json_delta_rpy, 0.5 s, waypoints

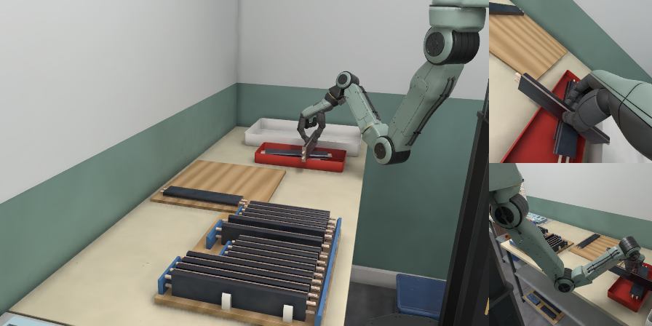R 462 -379 934, 0 0 -100, 100 -6 0, 10, tips 20 42 147, 30 72 149, 8 71 149, -14 50 71. Base. Camera 416 1432 1443, 16 -93 -33, -98 -18 2

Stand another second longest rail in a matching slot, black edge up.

{"arm": {"position": {"x": 29.3, "y": 111.7, "z": 9.3}, "rotation": {"roll": 0.1, "pitch": 0.1, "yaw": 6.9}, "grip": 0.00, "thumb": {"thumb_x": 1.0, "thumb_y": 25.0, "thumb_z": -10.0}, "index": {"index_x": -1.4, "index_y": -12.3, "index_z": -4.5}, "middle": {"middle_x": -0.7, "middle_y": -14.7, "middle_z": -7.0}, "ring": {"ring_x": 0.0, "ring_y": 1.0, "ring_z": -3.0}}}
